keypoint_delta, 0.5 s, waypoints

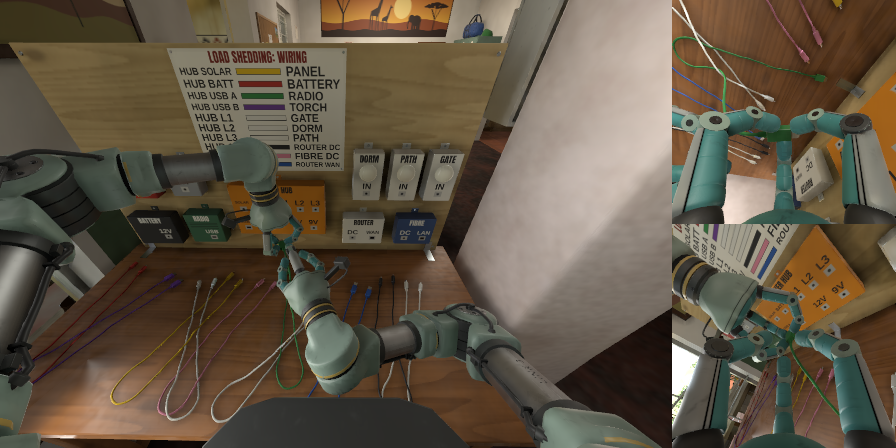R -98 363 372, -42 -1 91, 15 98 8, 31, tips 0 -24 146, 20 12 147, -20 12 147. L -144 393 437, 5 100 8, -80 -1 60, 17, tips 0 16 130, 15 -5 130, -16 -9 132. Base. Head 0 36. Camera 608, 0 59 81, 100 0 0

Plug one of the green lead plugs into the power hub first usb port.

R496505501499496499501505499t500500500i499500500m501500500 L500493498511500490489500508t500497498i493498497m508506495 B500500500
